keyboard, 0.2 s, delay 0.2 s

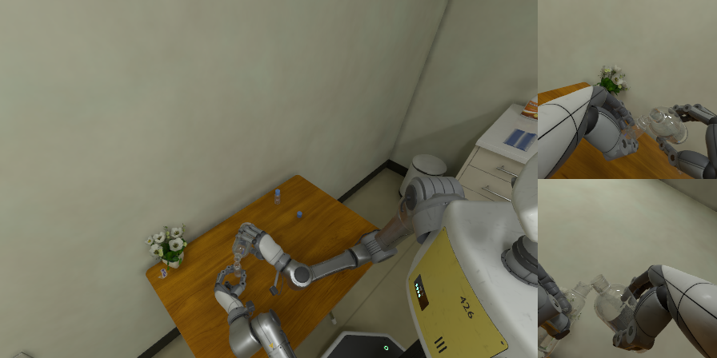R -92 812 568, -73 37 57, -30 -93 22, 54, tips 11 6 134, 26 75 136, 7 78 136, -11 76 131. L -112 864 476, 26 24 93, 96 0 -27, 22, tips 15 -29 134, 25 -67 135, 7 -67 135, -12 -47 60. Camera 1017, 0 67 74, 100 0 0

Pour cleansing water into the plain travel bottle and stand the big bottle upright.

R> f3 s1 k3 j1 x15 L> x15
